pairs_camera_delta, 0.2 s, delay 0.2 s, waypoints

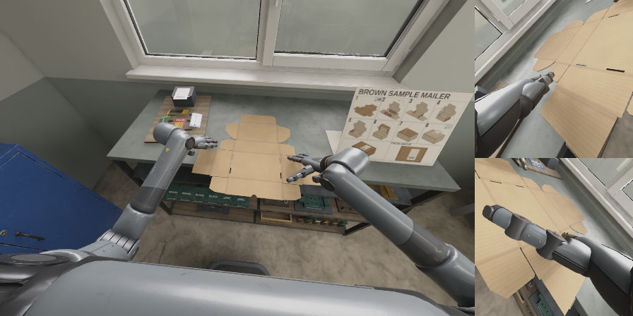R 273 80 649, 3 69 73, -30 -69 66, 96, tips 125 10 37, 34 146 93, 6 151 104, -22 144 97. L -166 -10 728, -2 66 75, -53 64 -57, 26, tips 58 -103 74, 33 -143 97, 6 -149 105, -22 -144 97. Base. Head 5 52. Camera 1444, 0 -62 -79

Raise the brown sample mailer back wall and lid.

R: position x=-98 y=+44 z=-26 rotation rx=+8.2 ry=-5.0 rz=-1.3 thumb thumb_x=+0 thumb_y=+0 thumb_z=+0 index index_x=+0 index_y=-3 index_z=+3 middle middle_x=+0 middle_y=+2 middle_z=-2 ring ring_x=+0 ring_y=+0 ring_z=+0 | L: position x=-31 y=-50 z=+69 rotation rx=+12.6 ry=+18.7 rz=+6.9 grip=+2 thumb thumb_x=+0 thumb_y=+0 thumb_z=+0 middle middle_x=+0 middle_y=-4 middle_z=-4 ring ring_x=+0 ring_y=+1 ring_z=+0 | base forward=+0 left=+0 turn_left=+0.0 | head pan=+0.6 tilt=-0.4
